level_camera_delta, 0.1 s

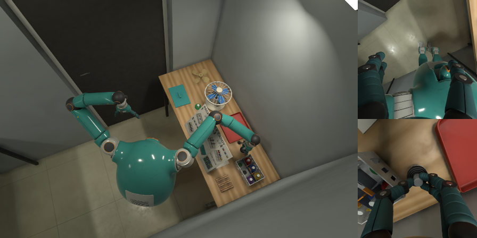R 513 1615 466, 1 100 4, 13 -4 99, 9, tips 0 -14 144, 12 11 146, -12 13 146. L -322 1333 606, 0 100 -1, 99 0 -17, 126, tips 0 75 145, 12 -74 147, -12 -74 147. Base. Camera 1681, 1 92 40, 100 -1 0

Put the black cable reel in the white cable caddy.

R500462478500497500491t500516493i500488495m500488495 L500500500 B500500500
